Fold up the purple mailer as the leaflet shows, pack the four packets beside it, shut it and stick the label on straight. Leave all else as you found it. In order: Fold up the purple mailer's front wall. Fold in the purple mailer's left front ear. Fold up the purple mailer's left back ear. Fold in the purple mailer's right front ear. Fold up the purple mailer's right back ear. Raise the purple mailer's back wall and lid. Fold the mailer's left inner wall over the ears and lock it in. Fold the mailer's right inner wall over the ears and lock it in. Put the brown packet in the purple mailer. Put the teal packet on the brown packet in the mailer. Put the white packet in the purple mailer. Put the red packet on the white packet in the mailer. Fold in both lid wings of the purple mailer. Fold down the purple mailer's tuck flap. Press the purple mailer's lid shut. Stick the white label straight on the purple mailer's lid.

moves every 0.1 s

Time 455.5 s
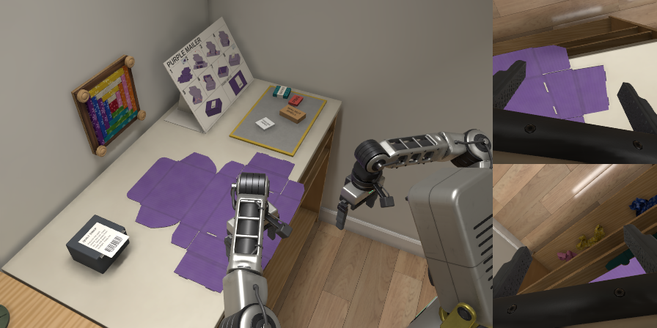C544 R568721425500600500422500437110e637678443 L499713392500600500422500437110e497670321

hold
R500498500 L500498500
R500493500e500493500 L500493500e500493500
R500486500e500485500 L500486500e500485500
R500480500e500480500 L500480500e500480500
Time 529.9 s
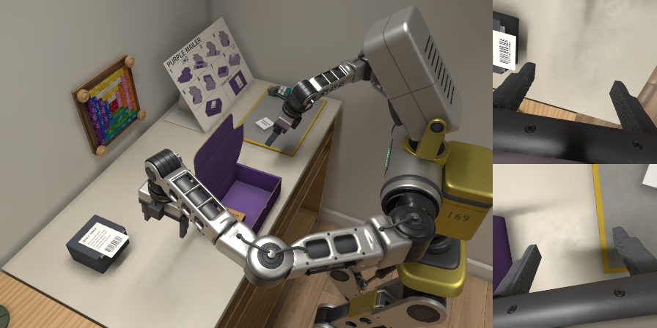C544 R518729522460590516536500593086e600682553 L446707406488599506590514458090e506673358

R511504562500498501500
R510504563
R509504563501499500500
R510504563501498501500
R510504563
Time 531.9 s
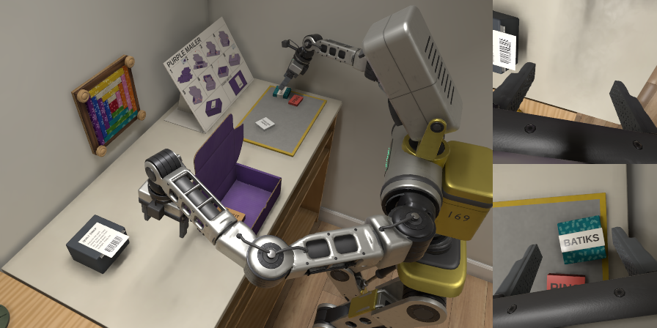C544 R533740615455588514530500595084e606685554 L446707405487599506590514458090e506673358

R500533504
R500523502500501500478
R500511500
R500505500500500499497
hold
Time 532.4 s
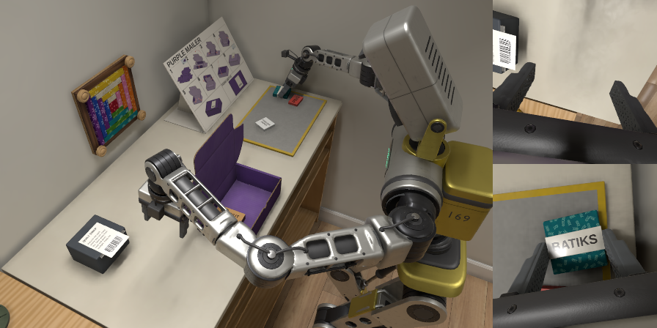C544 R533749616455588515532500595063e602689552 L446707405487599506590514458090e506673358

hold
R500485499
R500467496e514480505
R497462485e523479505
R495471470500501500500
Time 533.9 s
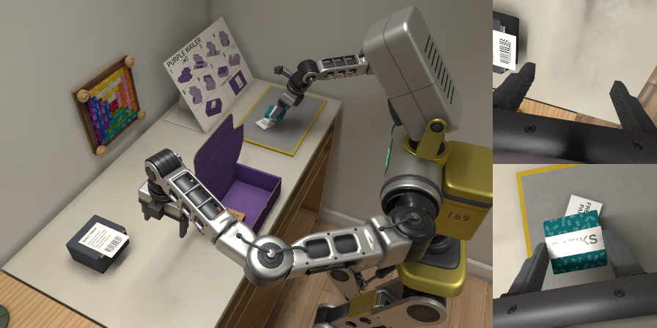C544 R522731552457588518538500593063e616681555 L446707406488599506590514458090e506673358

R489497440500502500500e472502499
R489496440e466503497
R489496440499502500500e459504493
R489496440e454504489
R487496441500501500500e452504486
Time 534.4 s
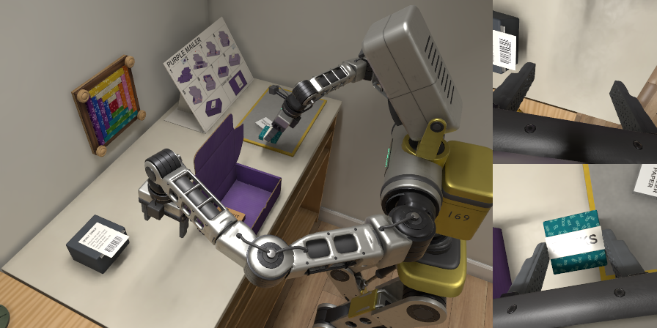C544 R516729519457588519541500591063e596682552 L446707406487599506590514458090e506673358

R484497442500501500500e447504479
R482498442e446504473
R480499443499501500500e447503467
R477498444
R475499445
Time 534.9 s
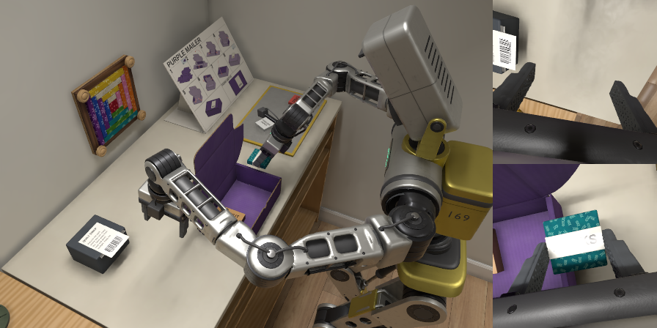C544 R505728487457588520542500591063e568684537 L446707406487599506590514458090e506673358

R473499445500500500500
R471499446
R470500447
R471502448
R474511457
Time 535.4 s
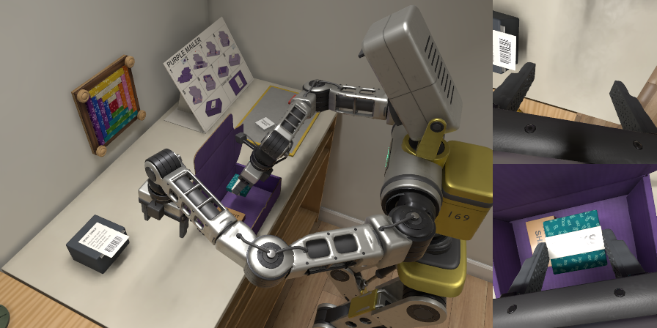C544 R490728458458588520543500590063e548684510 L446707406487599506590514458090e506673358

R479521468
R485531481
R490536491
R495533498
R498524500
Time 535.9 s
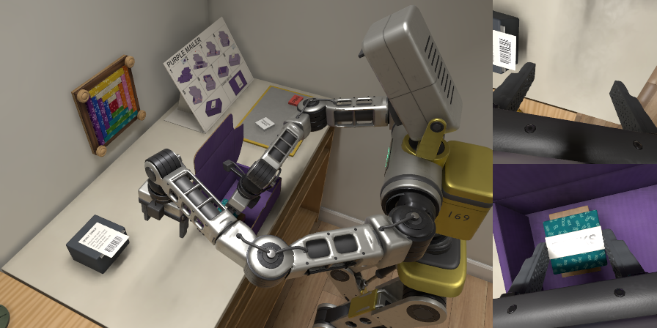C544 R482743448458588520543500590063e545691497 L446707406488599506590514458090e506673358

R499513500
hold
hold
R500504500500500500514
R500502501
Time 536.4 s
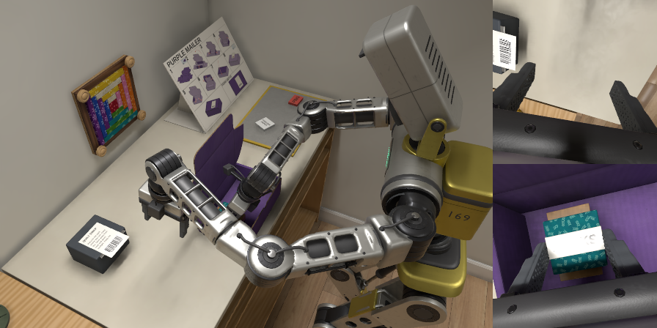C544 R482746448457588520543500590069e545692497 L446707406487599506590514458090e506673358

R500492501
R502476501
R506465503
R510461509500501499500
R518470524499502498500
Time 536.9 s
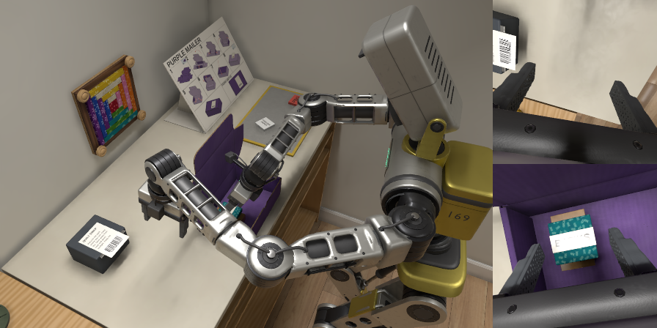C544 R484735449457588520543500590077e545686501 L446707405488599506590514458090e506673358

R525484539499503498500
R530494549499504498500
R531498553499504497500
R531500555498504497500
R530501555498505497500e536499546
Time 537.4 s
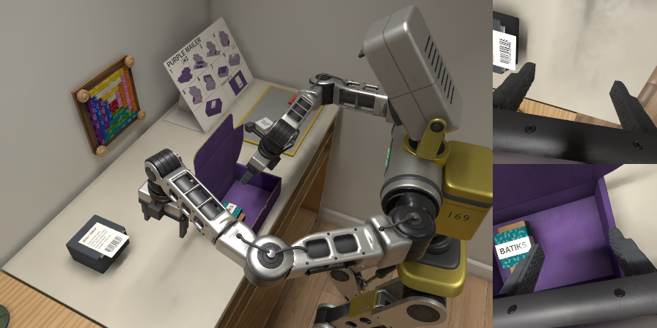C544 R500728475462590520549501587077e558685526 L446707406488599506590514458090e506673358

R528502556499506497500e538497541
R524502557499506497500e541498537
R519504557499506498500e542499532
R515505558499507498500e542498528
R511505559499507498500
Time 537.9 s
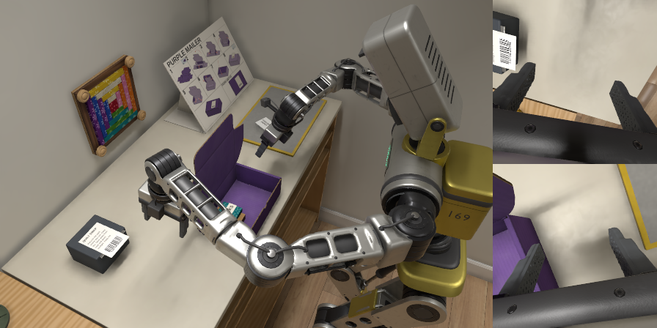C544 R512729506468592522558501581077e580684545 L446707406488599506590514458090e506673358

R508505560499508498500
R504507561499509499500
R501508562500509499500
R500508562500509499500
R500508561499509499504
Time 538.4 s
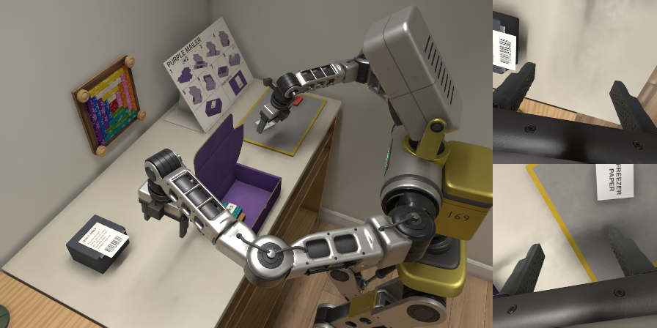C544 R514733540474593525571500571077e595684552 L446707406488599506590514458090e506673358

R499508562499509499500
R499507557500509499500
R500505535
R500502512
hold
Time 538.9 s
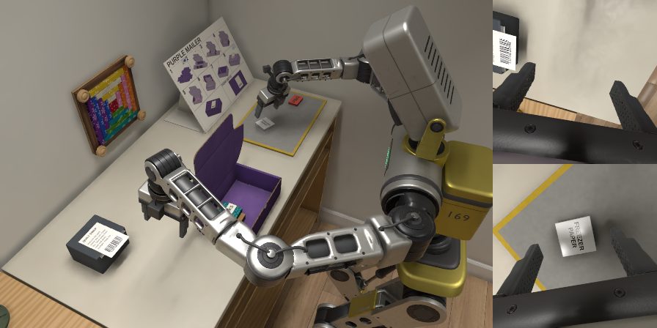C544 R514736563479594527578500562081e598684552 L446707406487599506590514458090e506673358

hold
R499517499e497503499
R498533499e497508498
R499534499e497509498
R500526499
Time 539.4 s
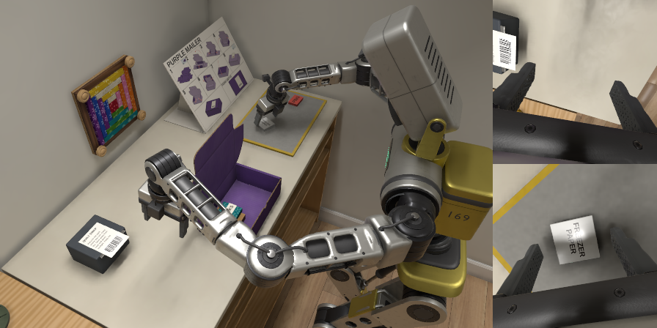C544 R513747562479594527578500562081e597687552 L446707406488599506590514458090e506673358

R500515499
R500506500500500500471
R499502500
hold
R500501500
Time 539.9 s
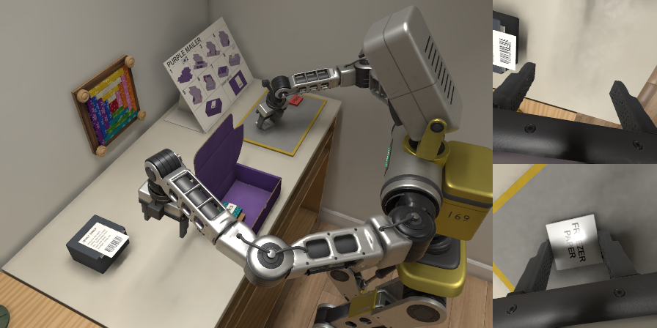C544 R513751562479594527578500562054e596688551 L446707406487599506590514458090e506673358

hold
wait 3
R500480499
R500461495500499500500
R499460481500496500500
R499471465500493500500
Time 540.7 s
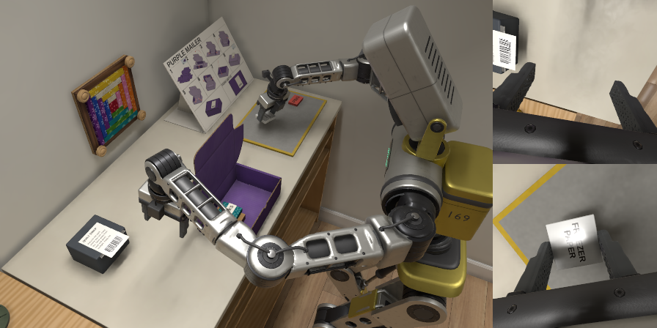C544 R513737556478594526576500565054e597685552 L446707406488599506590514458090e506673358

R499482450500490500500
R499489440500488500500
R499492435499487500500
R498492435499486500500e479497493
R498492435500486499500
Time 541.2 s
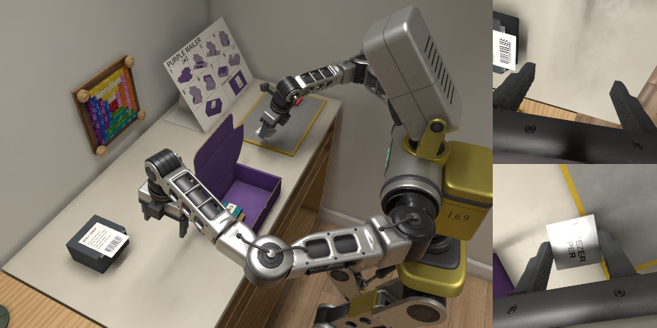C544 R513731523472594520558500581054e591684550 L446707406488599506590514458090e506673358

R498492435500487499500
R494494436499489500500
R488495438499491500500
R481496441500494500500
R475498444500496500500
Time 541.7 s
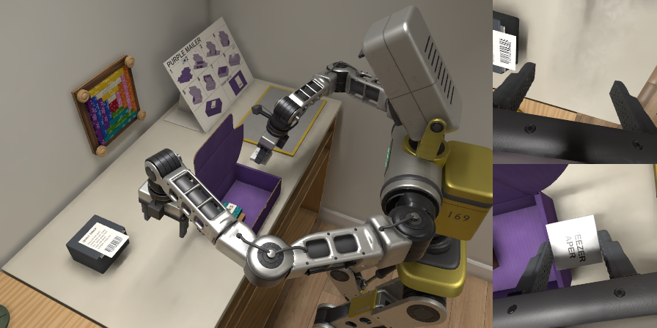C544 R506728489469594515543500590054e571684539 L446707406487599506590514458090e506673358

R471503449
R471510455
R477522467
R483533479
R488540489
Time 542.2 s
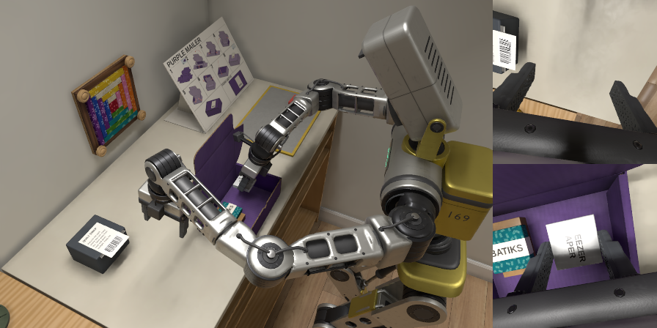C544 R494739471470594515543500590054e555689521 L446707406487599506590514458090e506673358

R493542494
R496535498
R498524500e501507498
R500512500e501502500
hold
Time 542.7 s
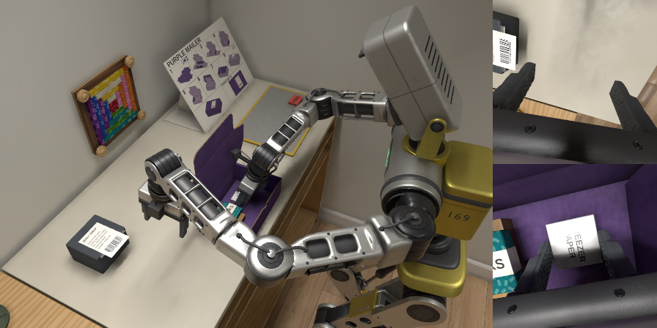C544 R492752470469594515543500590054e554695517 L446707406487599506590514458090e506673358

hold
hold
R500501500500500500514
R500498500
R501488500
R501476500
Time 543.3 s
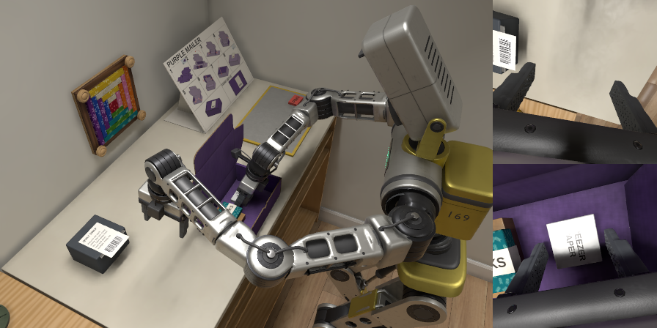C544 R492750470469594514542500591068e554694518 L446707406488599506590514458090e506673358

R503464502
R507456504
R513459513
R519469523500501501510
R526482536501501502500
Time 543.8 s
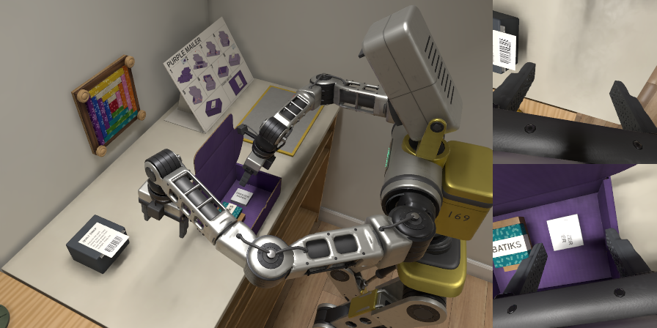C544 R498730475468594515543500590078e557685525 L446707405488599506590514458090e506673358

R531492546501501502507
R532498552501502501500
R531500554
R528501554501501500500
R525502556
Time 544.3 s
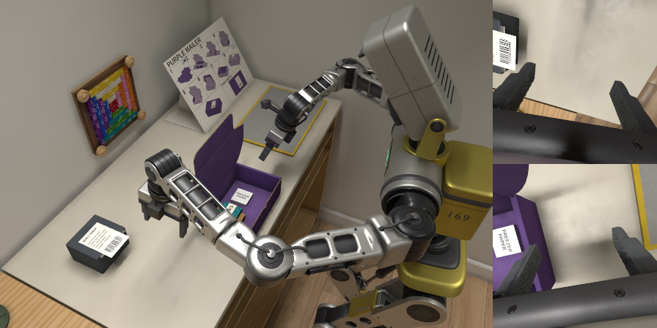C544 R514728503466592517545500589085e582684546 L446707406488599506590514458090e506673358

R522504557500501500500
R520505558500502499500e551493517
R518504559e548491512
R518504559500501499500
R518505559499501499500
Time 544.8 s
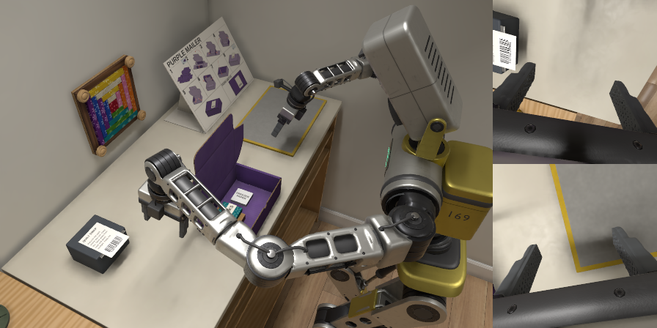C544 R525730534467593517547500588085e609681555 L446707406488599506590514458090e506673358

R518506559
R518505559500501500500
R519504559500502499500
R519505559
R518505559500501499500
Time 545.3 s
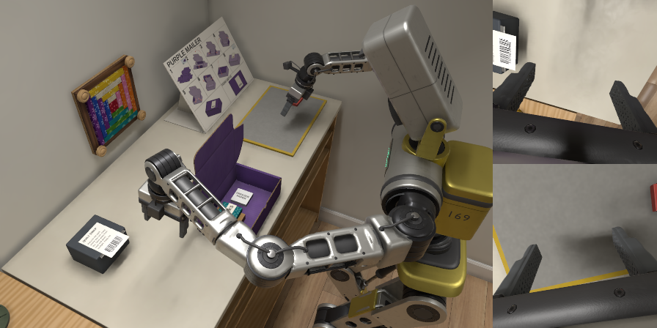C544 R536733567469594517549501587085e625679554 L446707406488599506590514458090e506673358

R518505559
R518504559500501500500
R518505559500502499500
R517504554
R510503533
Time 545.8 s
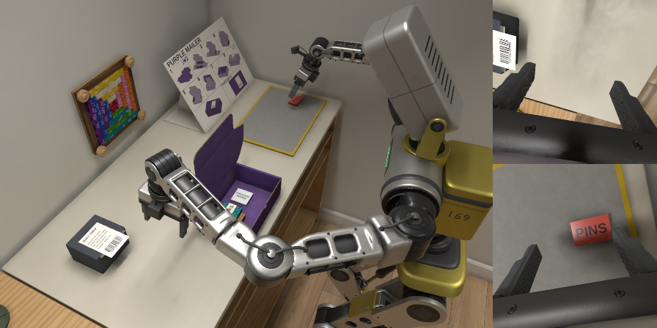C544 R545736598470594517551501586085e625679554 L446707406488599506590514458090e506673358

R504501511
hold
hold
R499517500
R499533500
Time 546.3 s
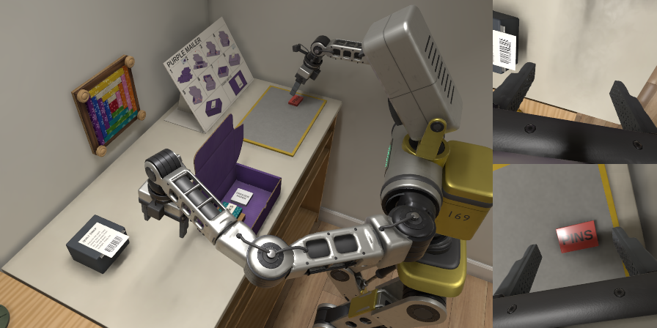C544 R546739601470594517551500586085e624680555 L446707405487599506590514458090e506673358

R500535499
R500526500
R500515500
R500506500500499500472
R500502500
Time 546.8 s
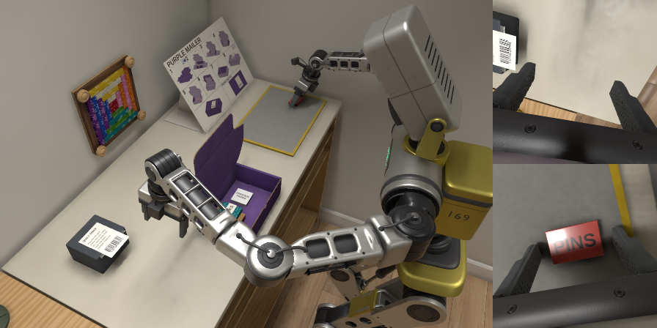C544 R546751601470594517550500586073e622683554 L446707406488599506590514458090e506673358

hold
hold
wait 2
R499480498
R498461495
R495461483
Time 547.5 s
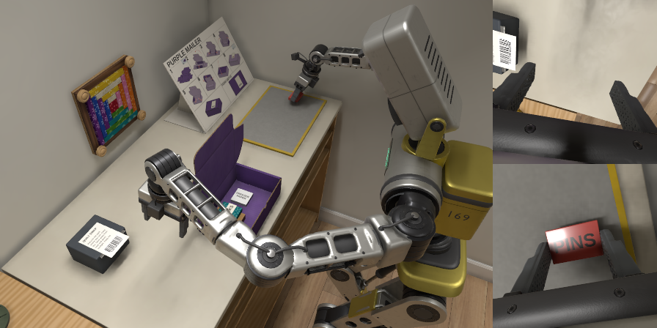C544 R546743600470594517550500587059e624681554 L446707406488599506590514458090e506673358

R490473469
R485485454500499500500
R481492444500498500500e502495501
R480495439
R480495438500499500500
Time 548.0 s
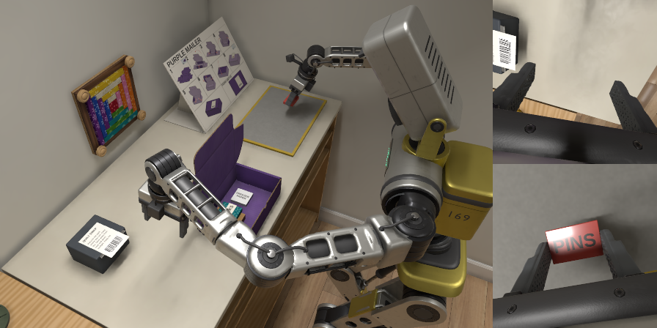C544 R538734575470594517548500587059e625678554 L446707406488599506590514458090e506673358

R480496438499498500500
R480496439
R480496439500499500500
R480495439500498500500e465503499
R480495439e461503497
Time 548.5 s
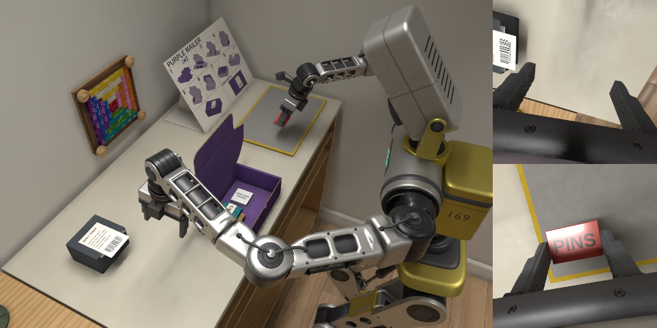C544 R527731541469594516546500589059e612681555 L446707406487599506590514458090e506673358

R480496439499499500500e457505494
R480496439499498500500e451504489
R479496439e450504486
R478496440500499500500e448503481
R477496441500499500500e447503475
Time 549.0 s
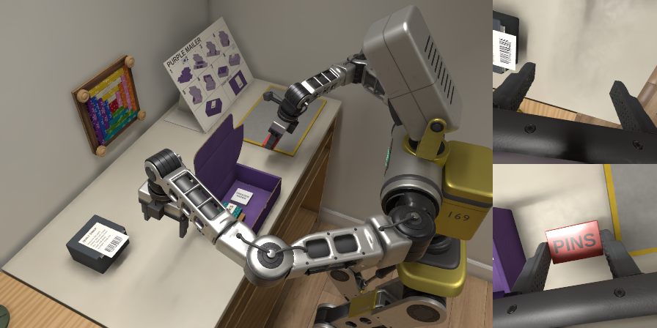C544 R515729508469594515544500590059e585683548 L446707406488599506590514458090e506673358

R474497442e447501469
R471499444499499500500
R469501446
R469504450
R473514460
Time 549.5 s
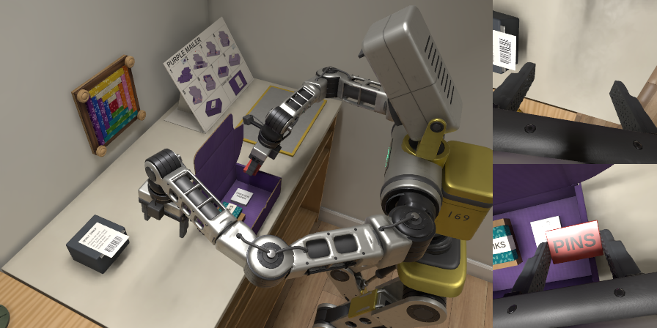C544 R499729478469594514543500590059e559684528 L446707406487599506590514458090e506673358

R479526472
R486536485
R491540493
R495534498
R498524500
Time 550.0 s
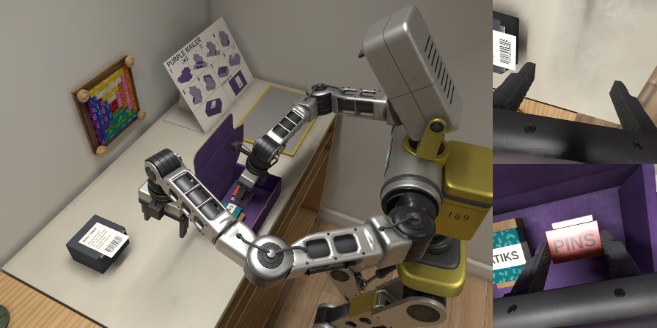C544 R492745470469594514543500590059e554692518 L446707406487599506590514458090e506673358

R500513500
hold
hold
hold
R500500500500500500514
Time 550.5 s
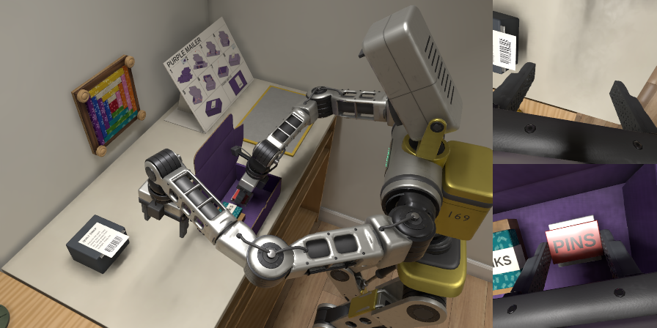C544 R492749470469594514543501590059e554694518 L446707406487599506590514458090e506673358

R501498500
R501488500
R502476500
R507464500500499499500
R512457503501497498493
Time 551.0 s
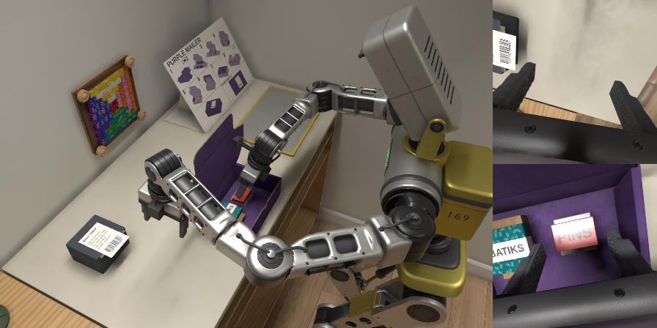C544 R494737470469594514542500591069e554689519 L446707406488599506590514458090e506673358

R517459510502490496500
R521466519502482494491
R524473528502475491500
R525477532503470489490
R521478533503468489500
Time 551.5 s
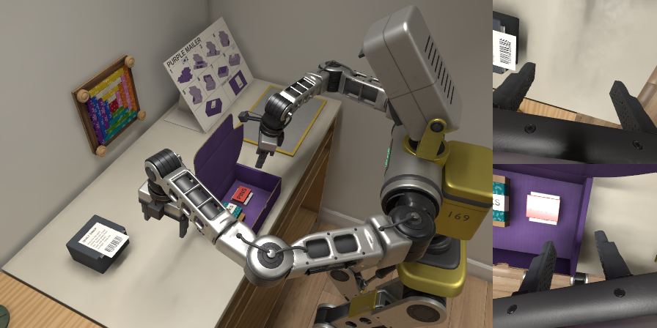C544 R505722481477597508506493600047e562680532 L446707406488599506590514458090e506673358

R515478534503468490500
R507479534503468491500
R499479533502467493500
R491478532501467494500
R485478532501467495500 L501498502500500499468
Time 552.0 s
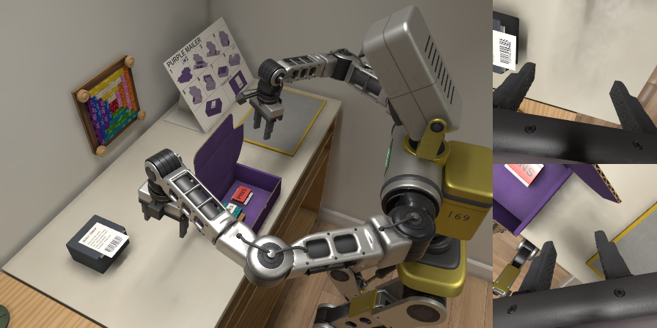C544 R507710499489599502447493584047e570673539 L446707406488599506590514458090e506673358

R480478532500466495500 L507489514499500495500
R478479529500467496497 L514480527498500491467
R479486519500472497500 L516484533498501492500
R482494507500479498500 L514493529499501494500
R488499500501489499500 L508499516
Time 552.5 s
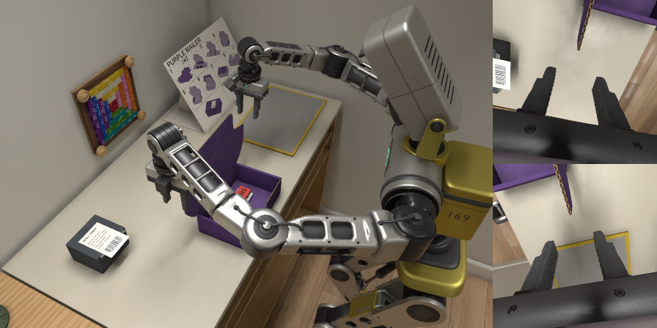C544 R497701511497600497411499545044e564668534 L452701418499600504590502457045e504668371

L503500505
hold
R500500500
R499501498 L501501503
R494505486 L506505515
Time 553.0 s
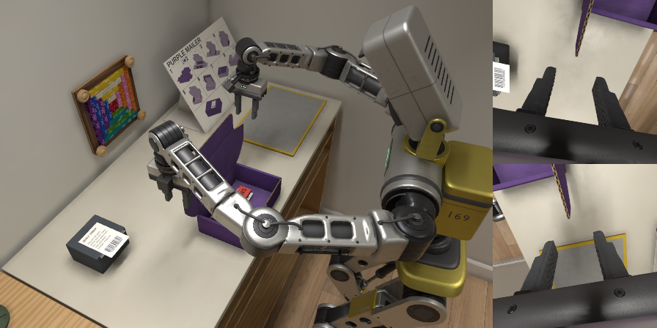C544 R495701510497600498410498543044e563667532 L453701421500600504590502457045e504668372

R489511474 L512510527
R488515474 L512515527
R491515480500500501500 L509516520
R495509489 L505510511501500501500
hold
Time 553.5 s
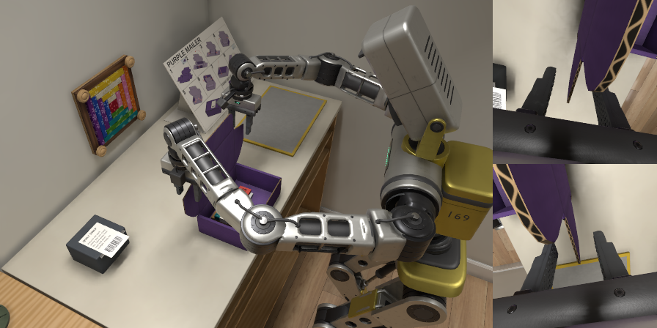C544 R491708500496600498410498543044e558670527 L458708431499600504590503457045e503672376

R500500500
R500500500500500500460 L500500500500500500460
R500500500500500500460 L500500500500500500460
R500500500500500500474 L500500500500500500467
hold
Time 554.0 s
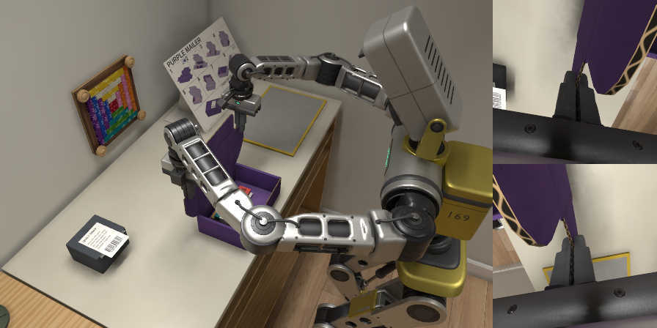C544 R491708499496600498410498543002e558670527 L458708431499600504590502457002e503672376

hold
hold
L500500500500500500500
hold
R500499501
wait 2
R504500498500514500500 L505500498500486500500
R508501495499528500500 L510501497501473500500
R509501492499532500500 L512501498501468500500
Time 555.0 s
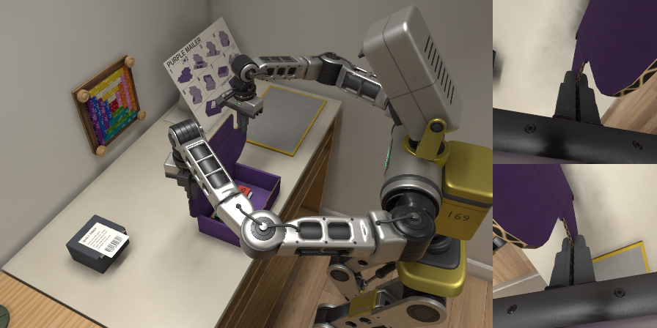C544 R493708498495600498424497565002e559670528 L461708430498600505598503481002e503673373

R508501491499533500500 L512501499501467499500
R507502490499533500500 L511502501501467499500
R506502490499533500500 L511502502501467499500
R504502489499533500500 L511502504501467499500e501497494
R503502489499533500500 L511503505501467499500e501493494
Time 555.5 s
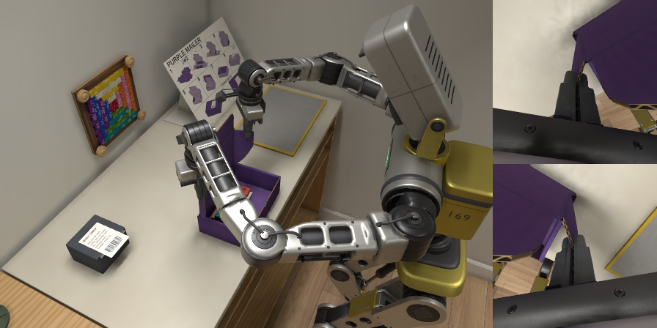C544 R496708493493600501475498597002e560671529 L466708431495600505591502542002e504673369

R502503489499533500500 L511503506501468500500e501497496
R502503488499533501500 L511503506502468500500
R501503488499533502500 L511503507503468500500
R501503488499532503500 L511504508503468501500
R503505489500529505500 L512505507505471503500
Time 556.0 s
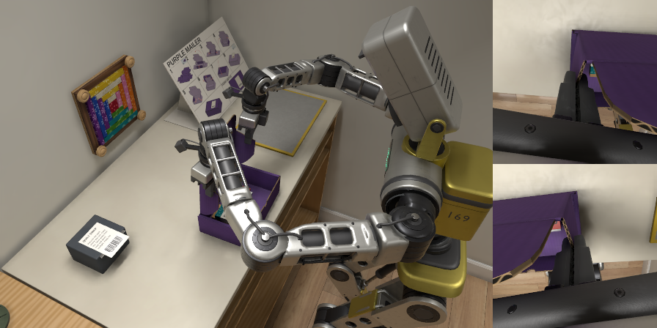C544 R497709486489599505535499594002e558672527 L472709434489599505550501586002e504673367

R505506489501525508500 L512507505506475506500
R509509490503517512500e505501506 L513510501507484510500
R512511492505508514500 L514512497508493513500
R514513493507503516500 L515515494508498515500
R515514493508501516500 L515516493508500516500
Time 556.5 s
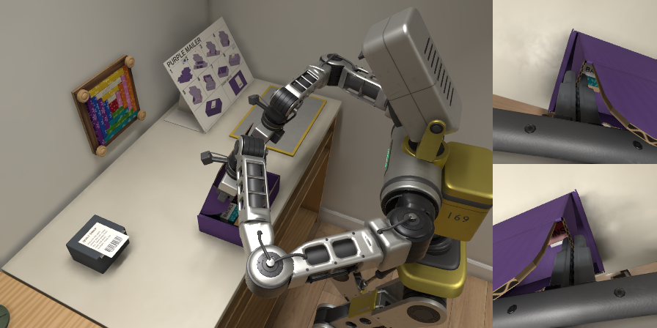C544 R503714482463591518553505585002e562673531 L480713433463591516533496594002e506678356

R514516494508500516500 L514518493508500516500
R513516494508500515500 L512519493508500516500
R512517495509499515500 L511520493508501516500
R510516495508499514500 L510519494507501515500
R506511497505500508500 L507512497503501508500
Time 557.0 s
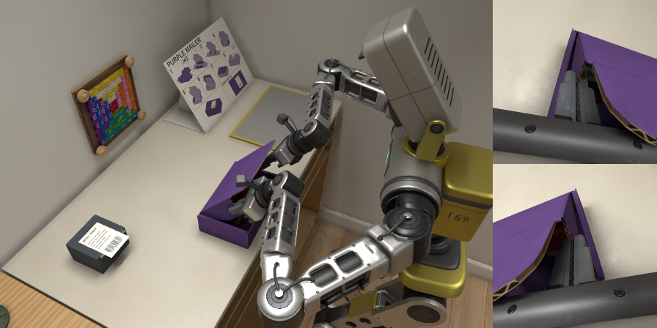C544 R509722479437572530550507586002e562678532 L486721430437572529535493593002e512686343

L502506499
R500501500500500499500 L501503500500501499500
hold
hold
L500500500500500500500
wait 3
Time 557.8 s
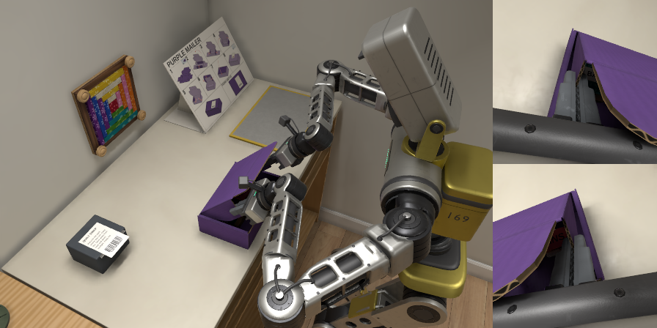C544 R510722478437571530549507587002e562679532 L486722430436571529535493593002e512687342

L500500500500500500500
hold
hold
hold
L500500500500500500520
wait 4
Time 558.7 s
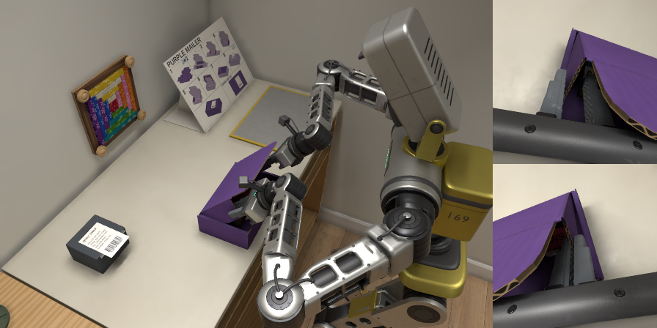C544 R510722478437572530550507587002e562679532 L486721430436571529536494593022e512687342

L504496498499500495500
L511488494498499489500
L511485489501498484500
L506489485507499479500
L500493483513499475500
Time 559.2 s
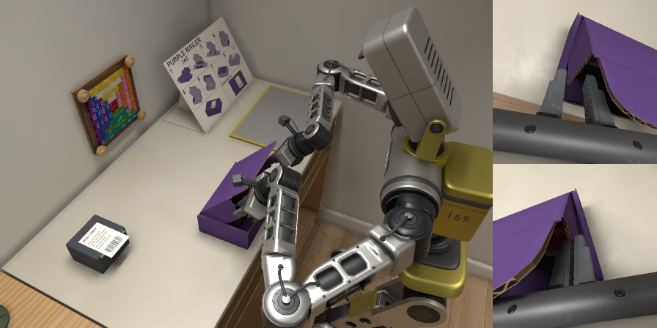C544 R510722478437572530549507587002e562679532 L490716425454583531531483593022e515683337

L497494484516499474507
L498493488517499473500
L499493492518499473500
L500492497518499473500
L501492500518499473508
